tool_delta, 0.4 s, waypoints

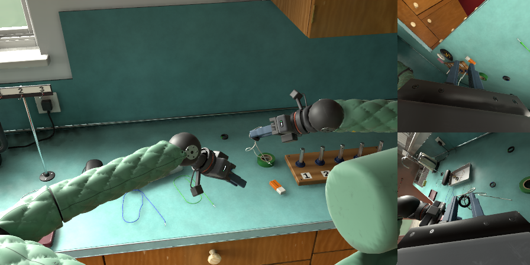R 162 666 975, -78 51 36, 60 49 63, 28. L 100 762 872, 71 69 15, -57 43 71, 22. Camera 889, -1 56 83, 100 2 0

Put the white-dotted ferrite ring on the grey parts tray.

R553449555493489479473 L507509468494502491497
